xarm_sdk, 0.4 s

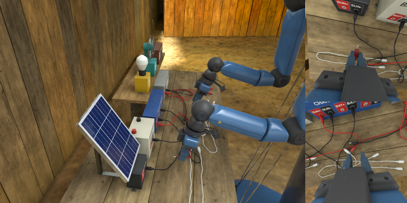R 453 -177 124, 34 1 -94, 0 -100 -1, 28. L 493 227 109, 24 0 -97, 0 -100 0, 12. Base. Camera 485 923 769, 15 -84 -51, -98 -17 -1
right.set_servo_cartesian([452.5, -176.7, 123.7, -179.7, -19.9, 0.1])
right.set_gripper_position(253)
left.set_servo_cartesian([492.7, 227.1, 109.2, 179.9, -13.8, 0.2])
left.set_gripper_position(111)
base.move(0.0, 0.0, 0.0)

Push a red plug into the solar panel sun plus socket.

right.set_servo_cartesian([452.7, -177.5, 123.7, -179.6, -19.9, 0.1])
left.set_servo_cartesian([492.8, 226.2, 109.5, 180.0, -13.8, 0.1])
left.set_gripper_position(2)
base.move(-0.7, 52.6, 0.0)
